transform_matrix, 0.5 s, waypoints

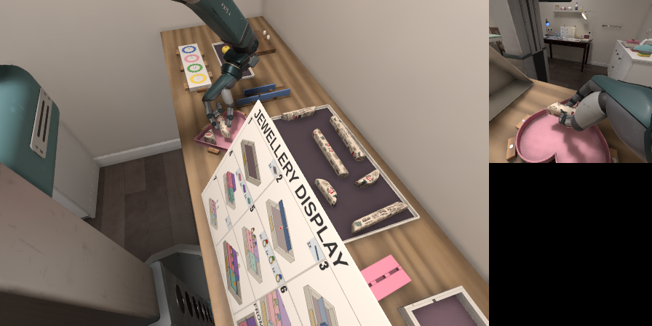R 266 -375 917, -61 7 -79, 9 100 1, 8, tips 15 30 124, 15 62 125, 7 45 62. Base. Camera -225 -252 1396, 56 -21 -80, -39 -92 -2
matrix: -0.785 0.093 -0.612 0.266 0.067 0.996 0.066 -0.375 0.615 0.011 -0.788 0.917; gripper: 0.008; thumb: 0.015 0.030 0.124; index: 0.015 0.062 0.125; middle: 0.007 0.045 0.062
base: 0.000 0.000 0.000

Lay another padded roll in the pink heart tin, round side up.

matrix: -0.783 0.103 -0.614 0.266 0.082 0.995 0.063 -0.374 0.617 -0.001 -0.787 0.887; gripper: 0.000; thumb: 0.016 0.038 0.122; index: 0.016 0.055 0.123; middle: 0.006 0.045 0.062
